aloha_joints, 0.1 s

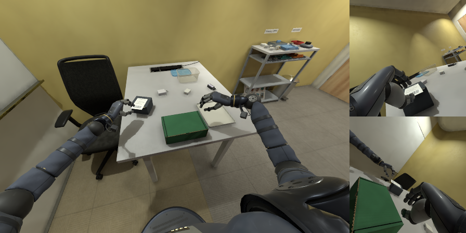R joints 12 45 9 94 105 -64 -57, 547 -330 883, 39 48 -78, 50 61 62, 16, tips 15 31 124, 21 62 126, 4 63 125, -12 63 122, -28 65 109. L joints 51 31 -62 72 -11 10 81, 710 58 844, 48 -64 -60, -57 30 -76, 22, tips 15 -28 125, 21 -65 126, 4 -65 126, -13 -66 122, -28 -68 109. Torso joints 590. Camera 128 -25 1304, 67 -22 -71, -31 -95 0
[0.899, 0.550, -1.085, 1.261, -0.185, 0.176, 1.411, 0.23, 0.015, -0.028, 0.125, 0.021, -0.065, 0.126, 0.004, -0.065, 0.126, -0.013, -0.066, 0.122, -0.028, -0.068, 0.109, 0.211, 0.794, 0.162, 1.643, 1.839, -1.125, -0.993, 0.17, 0.015, 0.031, 0.124, 0.021, 0.062, 0.126, 0.004, 0.063, 0.125, -0.012, 0.063, 0.122, -0.028, 0.065, 0.109, 0.590]

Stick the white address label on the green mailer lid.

[0.900, 0.536, -1.084, 1.239, -0.187, 0.185, 1.407, 0.23, 0.015, -0.028, 0.125, 0.021, -0.066, 0.126, 0.004, -0.065, 0.126, -0.013, -0.066, 0.122, -0.028, -0.068, 0.109, 0.211, 0.795, 0.161, 1.643, 1.837, -1.124, -0.991, 0.17, 0.015, 0.031, 0.124, 0.021, 0.062, 0.126, 0.004, 0.063, 0.125, -0.012, 0.063, 0.122, -0.028, 0.065, 0.109, 0.590]
